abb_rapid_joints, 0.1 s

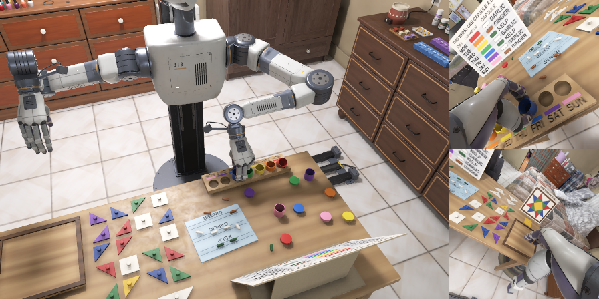R joints -40 73 83 119 89 -97 12, 354 -493 278, 0 0 -100, 100 0 0, 96, tips 15 -12 123, 21 106 124, 4 106 125, -13 107 122, -28 104 102. L joints 86 37 -102 130 -139 87 -78, 456 92 44, 0 0 -100, -100 -7 0, 28, tips 15 -25 124, 24 -69 126, 6 -67 125, -10 -43 56, -22 -42 51. Torso joints 577. Base. Camera 1266 -197 1025, -68 20 -71, 27 96 1
T_ROB_R: MoveAbsJ [-39.8,73.0,82.8,119.0,89.3,-96.6,12.2], vmax, fine, tool0;
T_ROB_R: g_MoveTo 96.0;
T_ROB_R: Set_thumb [14.9,-12.0,123.1];
T_ROB_R: Set_index [21.1,105.6,124.2];
T_ROB_R: Set_middle [3.9,106.3,125.3];
T_ROB_R: Set_ring [-12.6,106.7,121.6];
T_ROB_R: Set_little [-28.2,104.4,102.2];
T_ROB_L: MoveAbsJ [86.2,37.2,-102.3,129.8,-138.6,87.4,-78.0], vmax, fine, tool0;
T_ROB_L: g_MoveTo 27.8;
T_ROB_L: Set_thumb [15.0,-25.0,124.0];
T_ROB_L: Set_index [24.2,-68.8,125.6];
T_ROB_L: Set_middle [6.3,-66.7,124.7];
T_ROB_L: Set_ring [-10.0,-43.4,56.2];
T_ROB_L: Set_little [-21.8,-41.9,51.1];
Set_torso [577.1];
Set_base [0.0,0.0,0.0];

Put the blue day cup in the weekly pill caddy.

T_ROB_L: MoveAbsJ [85.4,37.2,-102.9,129.4,-139.7,86.9,-77.7], vmax, fine, tool0;
T_ROB_L: g_MoveTo 12.7;
T_ROB_L: Set_thumb [17.1,-45.6,118.1];
T_ROB_L: Set_index [22.3,-56.1,122.4];
T_ROB_L: Set_middle [6.1,-58.1,121.5];
T_ROB_L: Set_ring [-10.3,-42.8,56.0];
T_ROB_L: Set_little [-21.4,-41.9,51.0];
Set_base [0.0,-0.2,0.0];
